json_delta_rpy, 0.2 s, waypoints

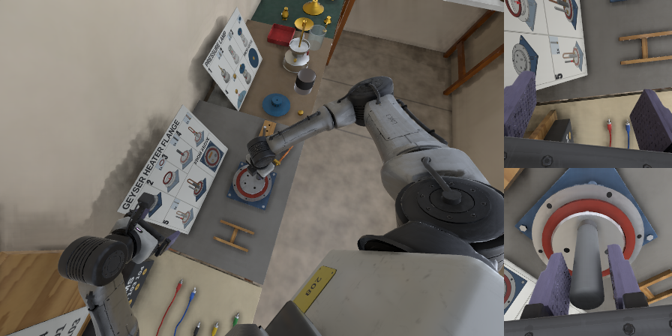R 372 -248 959, 0 0 -100, -100 6 0, 38. L 407 104 1144, 17 -41 -90, -98 -16 -12, 94. Base. Head -44 69. Camera 200 -39 1683, 26 -25 -93, -70 -71 0

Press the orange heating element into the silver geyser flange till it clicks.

{"right": {"position": {"x": -0.7, "y": -13.4, "z": 9.2}, "rotation": {"roll": 1.2, "pitch": 0.2, "yaw": -0.3}}, "left": {"position": {"x": -0.1, "y": -0.1, "z": 0.0}}}
